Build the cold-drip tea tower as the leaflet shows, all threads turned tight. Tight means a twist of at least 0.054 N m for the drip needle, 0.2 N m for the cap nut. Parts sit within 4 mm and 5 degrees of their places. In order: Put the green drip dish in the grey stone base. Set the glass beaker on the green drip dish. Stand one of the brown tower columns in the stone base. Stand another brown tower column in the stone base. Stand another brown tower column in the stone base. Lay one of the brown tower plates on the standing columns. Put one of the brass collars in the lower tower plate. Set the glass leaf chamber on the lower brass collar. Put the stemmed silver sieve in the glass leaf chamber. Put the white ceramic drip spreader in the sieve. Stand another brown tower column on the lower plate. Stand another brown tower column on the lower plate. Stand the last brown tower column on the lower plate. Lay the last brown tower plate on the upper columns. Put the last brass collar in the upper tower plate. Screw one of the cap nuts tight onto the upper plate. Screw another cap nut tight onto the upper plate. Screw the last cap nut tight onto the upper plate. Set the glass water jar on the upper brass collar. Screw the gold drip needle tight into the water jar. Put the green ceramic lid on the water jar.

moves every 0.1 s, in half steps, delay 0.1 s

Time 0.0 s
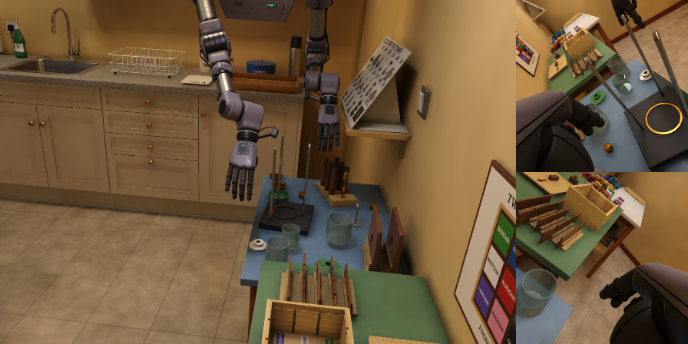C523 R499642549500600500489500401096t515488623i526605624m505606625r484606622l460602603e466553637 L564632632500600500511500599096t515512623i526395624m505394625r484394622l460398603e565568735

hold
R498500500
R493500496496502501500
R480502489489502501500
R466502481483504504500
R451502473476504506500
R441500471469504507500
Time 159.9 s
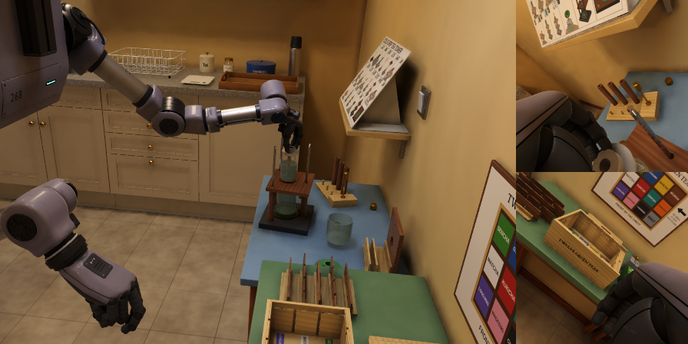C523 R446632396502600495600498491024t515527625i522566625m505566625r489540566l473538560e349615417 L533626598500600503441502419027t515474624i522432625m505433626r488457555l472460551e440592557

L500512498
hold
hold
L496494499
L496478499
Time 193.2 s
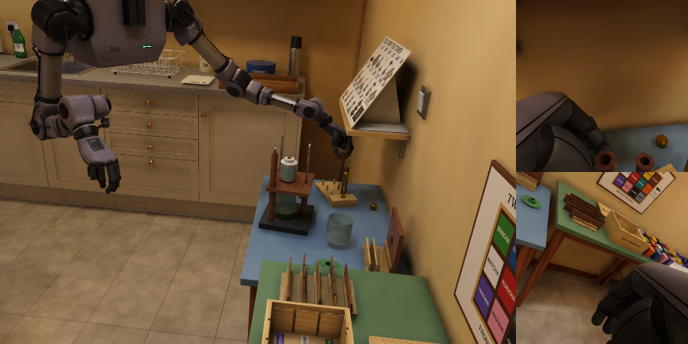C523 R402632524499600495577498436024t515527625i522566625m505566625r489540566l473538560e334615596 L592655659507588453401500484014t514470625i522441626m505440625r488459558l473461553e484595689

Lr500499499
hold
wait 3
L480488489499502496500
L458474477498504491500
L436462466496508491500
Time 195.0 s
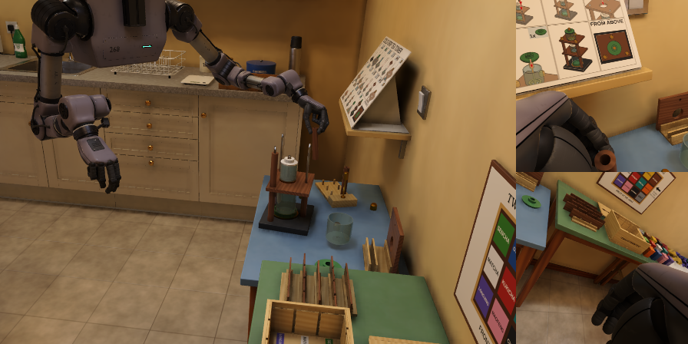C523 R402632524499600495577498436024t515527625i522566625m505566625r489540566l473538560e334615596 L557621635500585448402510516014t515470625i522441626m505440625r488457555l472460550e470589719

L449418456506528500500
L449414456506526501500
L449412456503524503500
L447418458503524505500
L442426461502522509500
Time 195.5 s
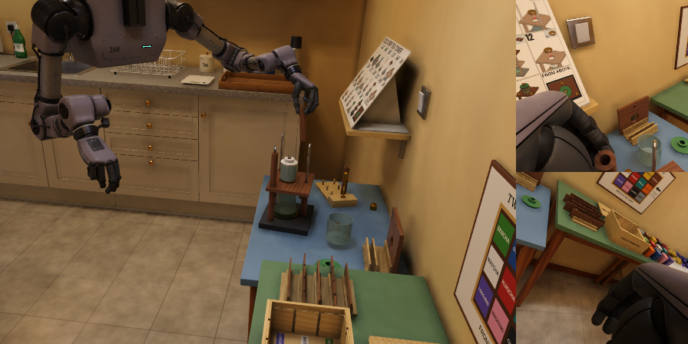C523 R402632524499600495577498436024t515527625i522566625m505566625r489540566l473538560e334615596 L542599624489588454408509539014t515470625i522441626m505440625r488457555l472460550e479576723

L438450466503520513500
L443474473505520514500
L463506484504512509500m500504499
L487524495
L498522500500502502500t503487496m500503499
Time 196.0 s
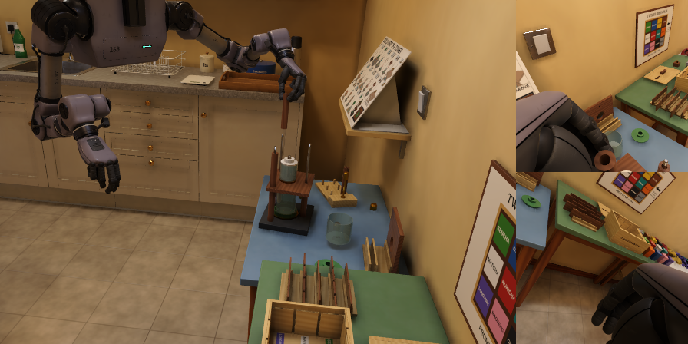C523 R402632523499600495577498436024t515527625i522566625m505566625r489540566l473538560e335615596 L528588617474588460416500554014t515470625i522441626m505440625r488457555l472460550e483577718

Lt503489497i499509497m500502499
hold
Lt502489497
hold
L502502500503500497500
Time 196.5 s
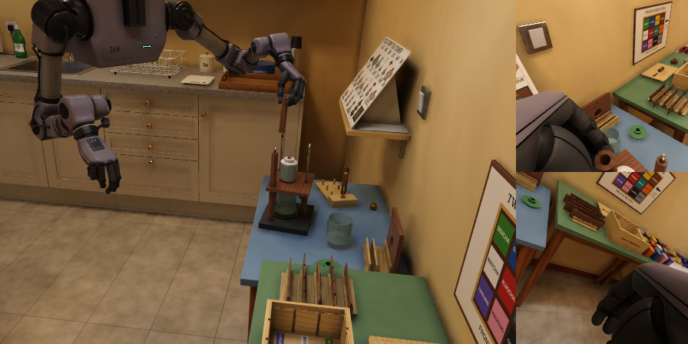C523 R402632524499600495577498436024t515527625i522566625m505566625r489540566l473538560e334615596 L527591617473587460416499555015t515470625i522441626m505440625r488457555l472460550e482579718

L502504500508500494500
hold
hold
L500500500500500498500
L500500500
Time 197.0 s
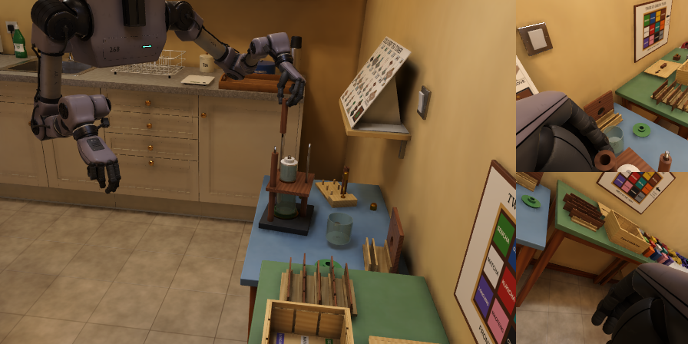C523 R402632523499600495577498436024t515527625i522566625m505566625r489540566l473538560e334615596 L528592617475589463416500555015t515470625i522441626m505440625r488457555l472460550e481583714

hold
hold
L500506500
L500512500
L498514500
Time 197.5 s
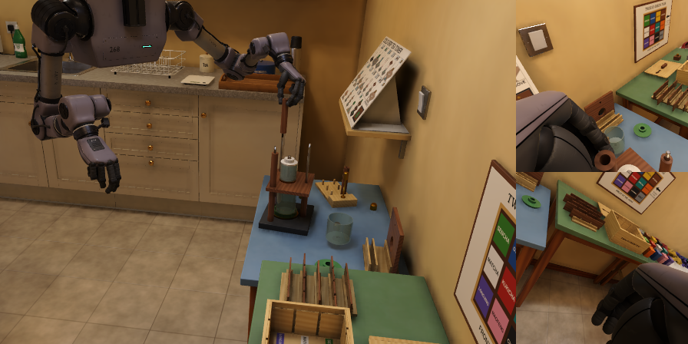C523 R402632524499600495577498436024t515527625i522566625m505566625r489540566l473538560e334615596 L528592617476590463416500555015t515470625i522441626m505440625r488457555l472460550e481583714

L500512500
L500508500
hold
Lt501489497m500501500
L500500500
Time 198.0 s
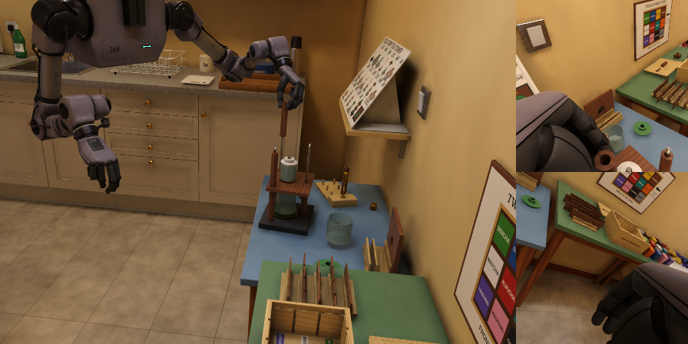C523 R402632524499600495577498436024t515527625i522566625m505566625r489540566l473538560e334615596 L528595617476590463416500555015t515470625i522441626m505440625r488457555l472460550e480585714

L500504500
L500526500
L500552500
L498574500
L500586500
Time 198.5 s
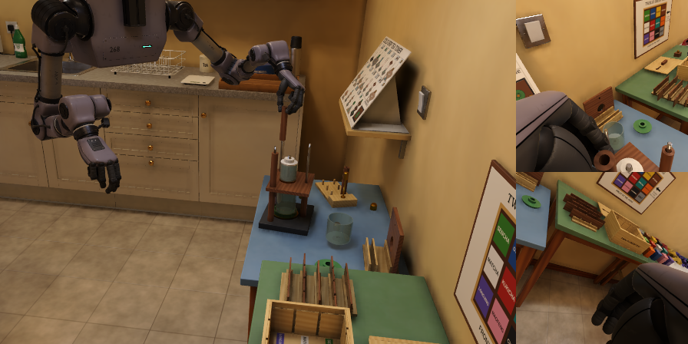C523 R402632524499600495577498436024t515527625i522566625m505566625r489540566l473538560e334615596 L528600617476590463416500555015t514470625i522441626m505440626r488457555l472460550e477589712

L500592500
L498588500t502488497m500503499
L498572500t502487497i499510497m500504499
L500554500t502485496i499511496m500504498
L501540502t502487497i499510497m500503499
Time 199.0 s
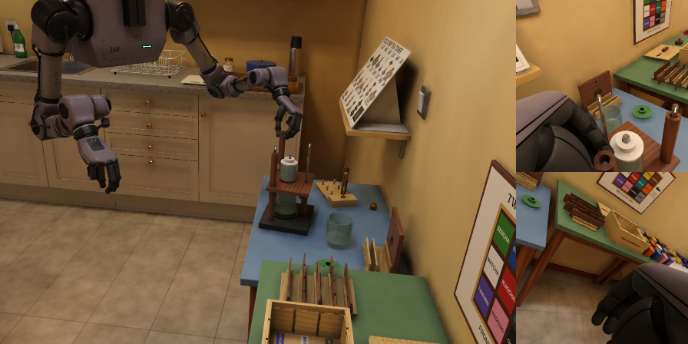C523 R402632523499600495577498436024t515527625i522566625m505566625r489540566l473538560e335615596 L527622617475589463416500555015t514470625i522441626m505440626r488457555l472460550e464602706

L500530502t502489497i499509497m500502499
L500516500
hold
Lt502488497
Lt502487496i499509497m500503499
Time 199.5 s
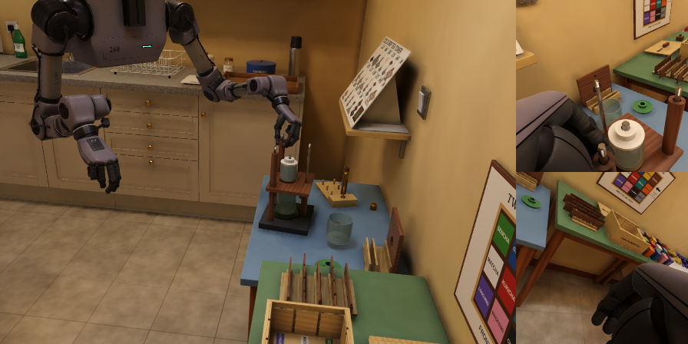C523 R402632523499600495577498436024t515527625i522566625m505566625r489540566l473538560e334615596 L527629617476589462416500555014t515470624i521442626m505440625r488457555l472460550e461604704

Lt501489497i499507497
Lt500497499i500502499m500501500
Lt500501500i500499500m500499500
hold
Lt500501500i500499500m500499500
Lt500501500i500499500m500499500
Lt500503500i500497500m500496500
Lt500506500i501492500m500493500r500501503l500501502
Li501491500m500493500r500503506l501502505
Lt500502500r500502507l501502506
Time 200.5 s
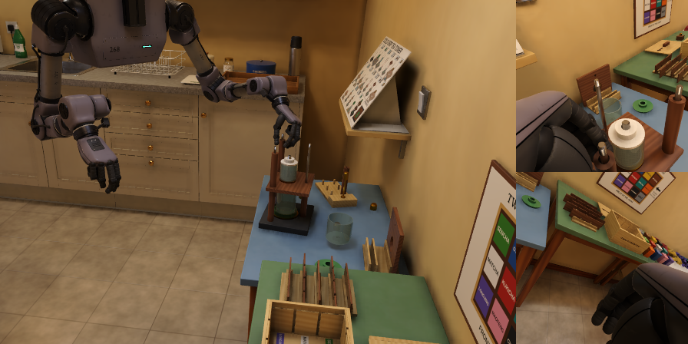C523 R402632524499600495577498436024t515527625i522566625m505566625r489540566l473538560e334615596 L527629617476590463416500555027t515476625i522435626m505434625r488458557l472460552e461604704

Lt500499500i500498500r500502506l500502506
Lr500500505l500501504
L500496502r500500503
L506478510r500500502l500500501
L514458520500498500500t500501500i500499500m500499500l500500501
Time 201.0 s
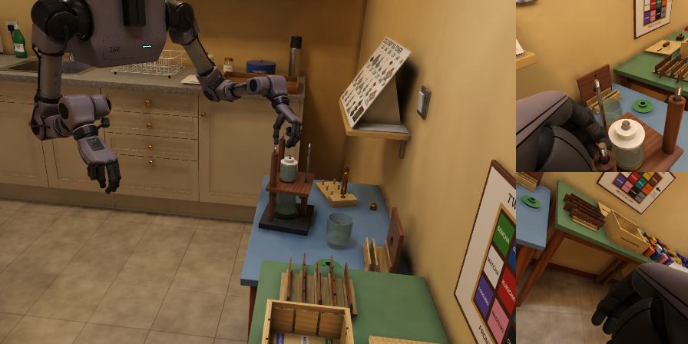C523 R402632523499600495577498436024t515527625i522566625m505566625r489540566l473538560e334615596 L527628617476590463416500555030t515476625i522431626m505431625r489460565l473463559e461604704

L527450532500494502500t500502500i500498500m500498500
L539458543498486501500
L562482548494476500500
L579508548490470498500
L584532544489466495500
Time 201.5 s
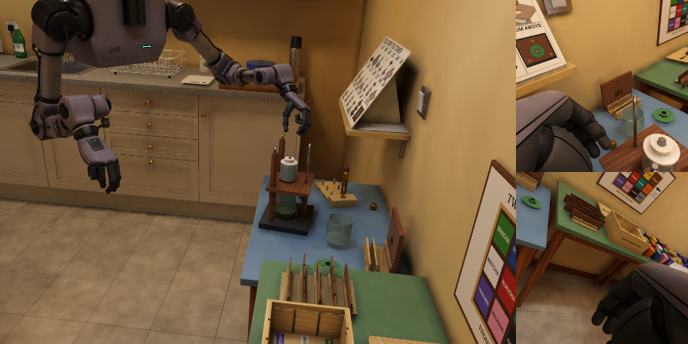C523 R402633524499600495577498436024t515527625i522566625m505566625r489540566l473538560e334615596 L539620627480588457410501543034t515478625i523429626m505429626r489460566l473463560e470590718

L582550541489464493500
L577562540494464492500
L571568538498464493500
L574566535501464496500
L579560532502466499500
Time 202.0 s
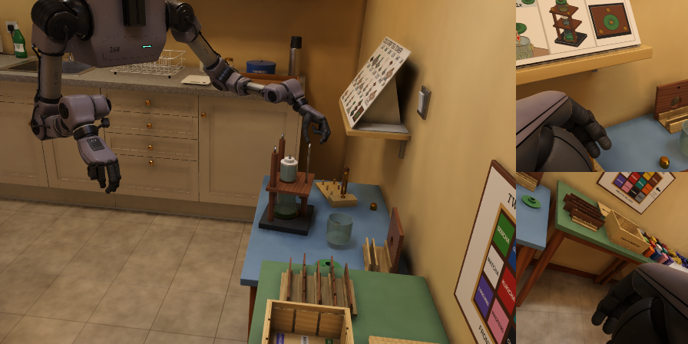C523 R402632524499600495577498436024t515527625i522566625m505566625r489540566l473538560e334615596 L560633637500586449401507513034t515478625i523429626m505429626r489460566l473463560e468595713

L585554530504468499500
L586550528504472501500
L588550526503474505500
L583550523502476509500
L565544514502480509500
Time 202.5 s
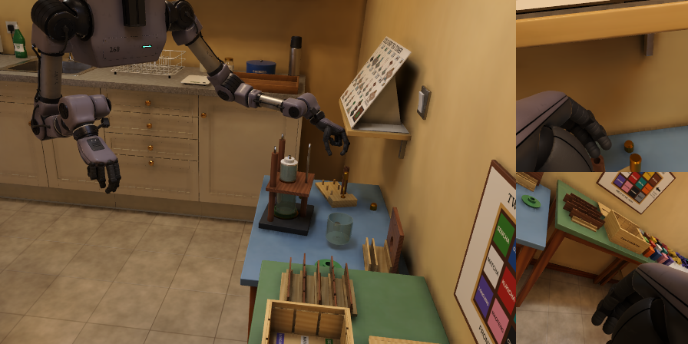C523 R402632523499600495577498436024t515527625i522566625m505566625r489540566l473538560e335615596 L584647646510587451401504487034t515478625i523429626m505429626r489460566l473463560e475600694

L544536505502486507500
L523522500503492505500
hold
hold
hold
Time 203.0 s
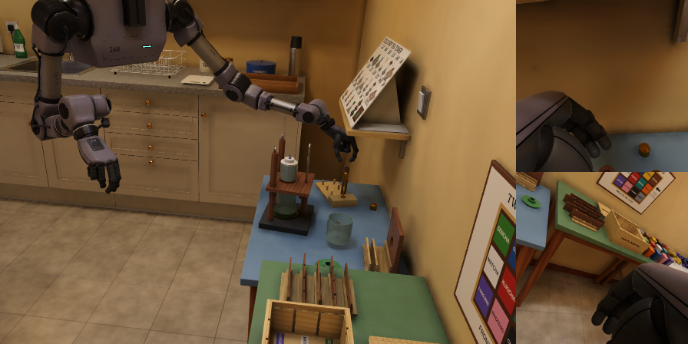C523 R402632523499600495577498436024t515527625i522566625m505566625r489540566l473538560e334615596 L592653647510588453402500479034t515478625i523429626m505429626r489460566l473463560e484597680

hold
hold
hold
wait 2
L506516500
L512532501
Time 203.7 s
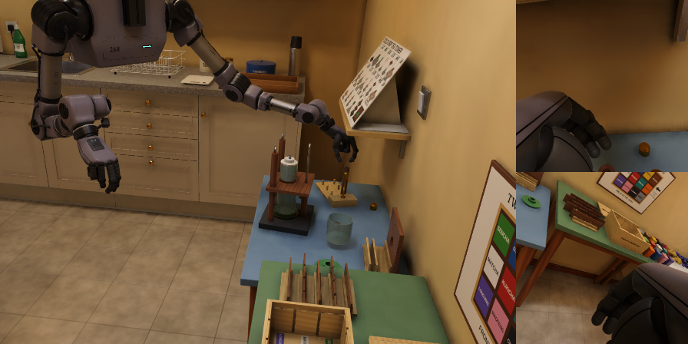C523 R402632524499600495577498436024t515527625i522566625m505566625r489540566l473538560e334615596 L592653647510588453402500479034t515478625i523429626m505429626r489460566l473463560e484597680

L510540500
L506540501
L504536501
L502528500
L500516500
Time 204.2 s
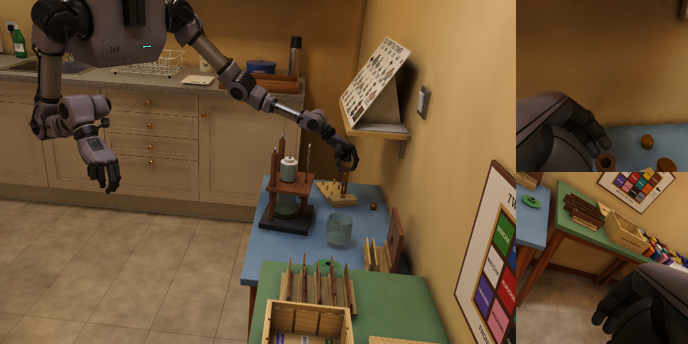C523 R402632524499600495577498436024t515527625i522566625m505566625r489540566l473538560e334615596 L594663647510588453402500479034t515478625i523429626m505429626r489460566l473463560e489593672

hold
hold
Lt500497500i500503500m500502500
Lt500494500i499507500m500505500
Lt500494500m500505500
Lt500494500i499507500m500506500
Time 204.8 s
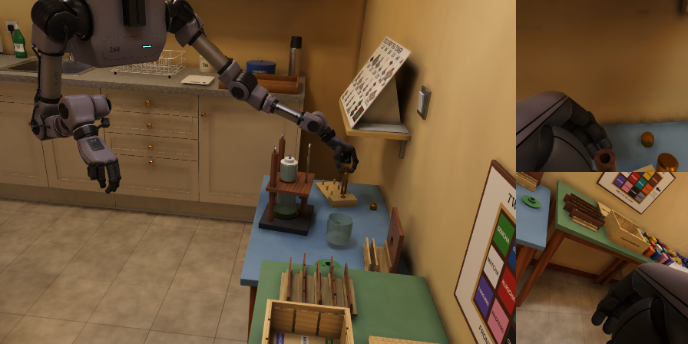C523 R402632524499600495577498436024t515527625i522566625m505566625r489540566l473538560e334615596 L594665647510588453402500479026t515474625i522433626m505432626r489460566l473463560e490592670

Lt500495500i499507500m500506500
Lt500495500i499507500m500506500
Lt500499500i500503500m500506500
Lt500497499i500503499m500501499
L500500500t501491497i500505498m500502498r500500499l500500499
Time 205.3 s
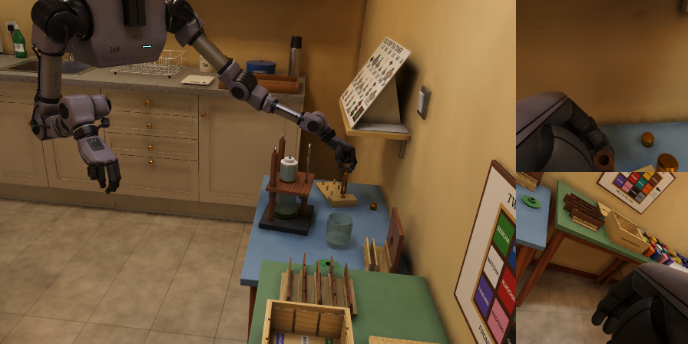C523 R402632523499600495577498436024t515527625i522566625m505566625r489540566l473538560e334615596 L594665647510588453402500479016t515471625i522440626m505439626r489460566l473463560e490592670

Lt501486496i499507498m500504498r500500497l500500497
L500496500t501485496i499507498m500506498
L500478500i499508497r500500497
L500460500m500507497r500500497l500500498
L500454500t502487496l500500498
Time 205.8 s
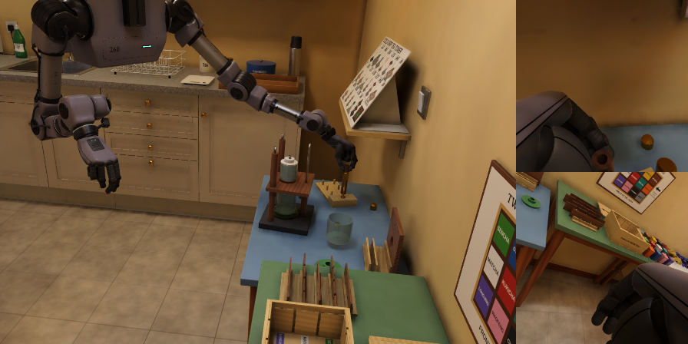C523 R402632523499600495577498436024t515527625i522566625m505566625r489540566l473538560e334615596 L594662647510588453402500479013t514468624i521441626m505438625r489460562l473463557e489593672

L500458500r500500497l500500498
L500474500r500499497l500500498
hold
Lr500499498l500499498
hold
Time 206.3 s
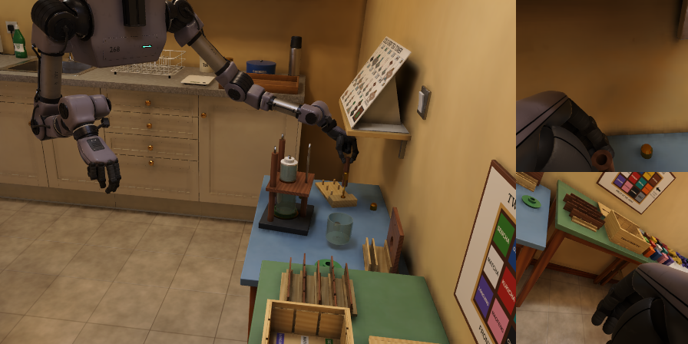C523 R402632523499600495577498436024t515527625i522566625m505566625r489540566l473538560e334615596 L594655647510588453402500479013t515468624i521441625m505439625r488459558l473463554e486595678

L496498501500502500500r500499498l500499498
L479486503500508500500
L456472503500514500500
L432460501500522500500r500499499l500499499
L417452496500528502500
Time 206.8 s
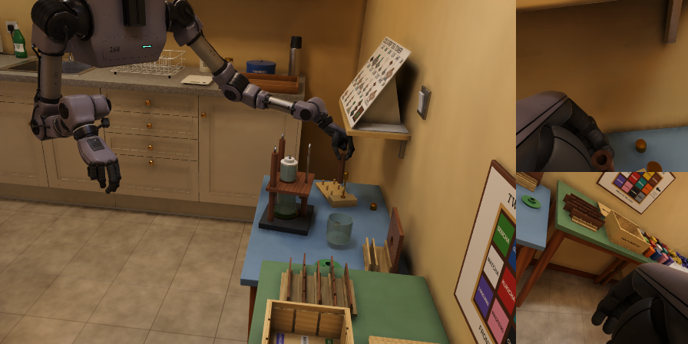C523 R402632524499600495577498436024t515527625i522566625m505566625r489540566l473538560e334615596 L588651648507588453401500485013t515468624i521441625m505439625r488458556l473461551e482598685

L411444492501534504500
L416440489501538504500
L432434485501538504500
L443424480501540502500
L457418473501540502500
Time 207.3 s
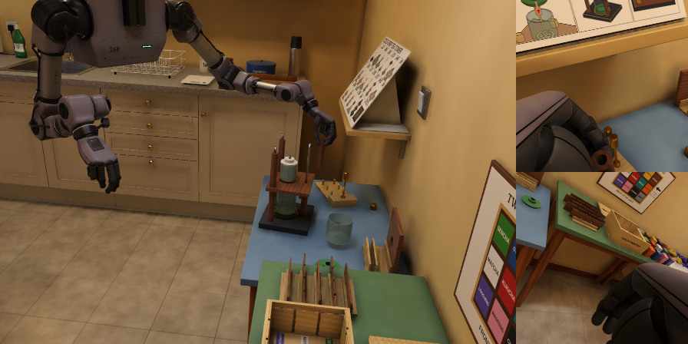C523 R402632524499600495577498436024t515527625i522566625m505566625r489540566l473538560e334615596 L566635645491589455401498516013t515468624i521441625m505439625r488457555l472460551e474593710

L464410464501540502500
L468406455500538502500
L471410450500536502500
L471410443502538500500
L472414439502540500500
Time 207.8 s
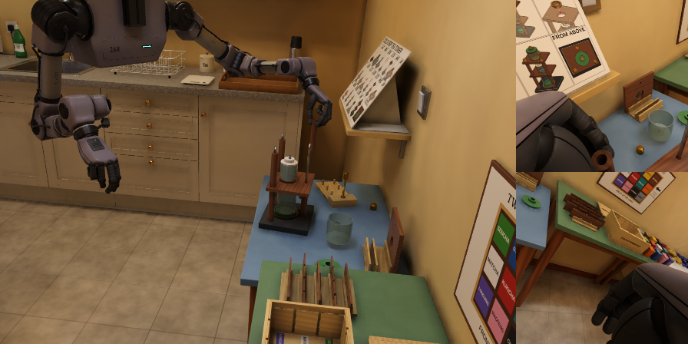C523 R402633524499600495577498436024t515527625i522566625m505566625r489540566l473538560e334615596 L556612634476590462412497548013t515468624i521441625m505439625r488457555l472460551e482580717

L477424435500538498500
L484434432500538498500
L492446424500538498500
L497452415500538498500
L496460408499538498500
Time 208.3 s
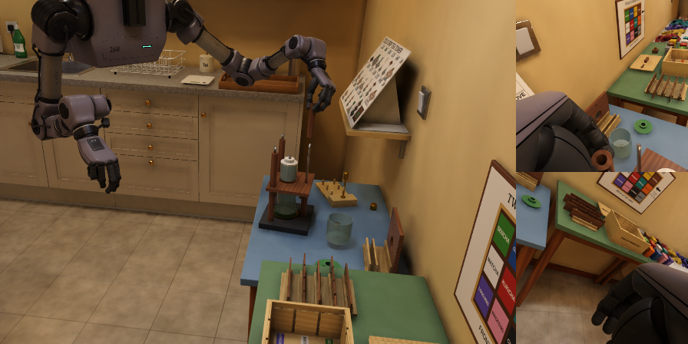C523 R402632524499600495577498436024t515527625i522566625m505566625r489540566l473538560e335615596 L551595617467590473434498575013t515468624i521441625m505439625r488457555l472460551e491585696

L493466405499538498500
L489474413500534500500
L486482424500528500500
L490506456500516500500
L496526484
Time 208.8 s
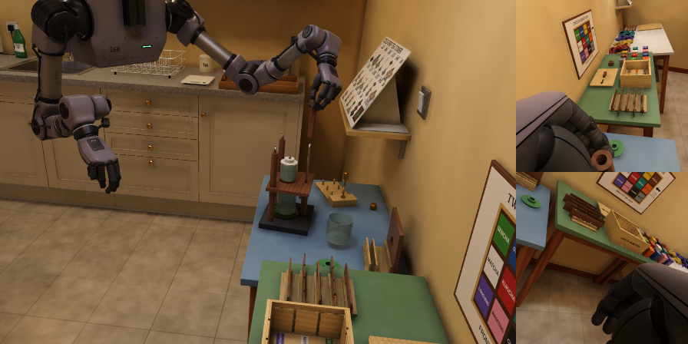C523 R403632523499600495577498436024t515527625i522566625m505566625r489540566l473538560e335615596 L548588594461590483460500591013t515468624i521441625m505439625r488457555l472460551e497584661

L500524500
hold
hold
hold
hold
hold
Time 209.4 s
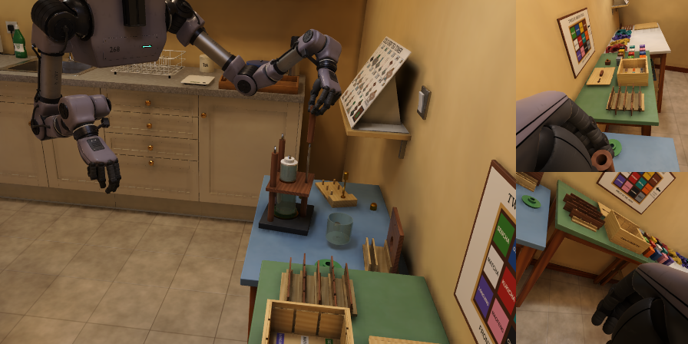C523 R402632524499600495577498436024t515527625i522566625m505566625r489540566l473538560e334615596 L548591594461590484460499592013t515468624i521441625m505439625r488457555l472460551e495585659

L500506500
L500514502
L500518500
L502516500
Lt503486496l500499500
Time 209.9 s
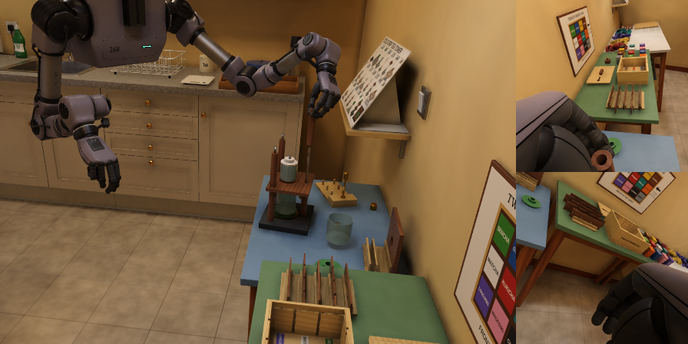C523 R402632524499600495577498436024t515527625i522566625m505566625r489540566l473538560e334615596 L548594594461590484460499592013t515468624i521441625m505439625r488457555l472460551e495586660

L500502500
hold
hold
L500526500
L500554500
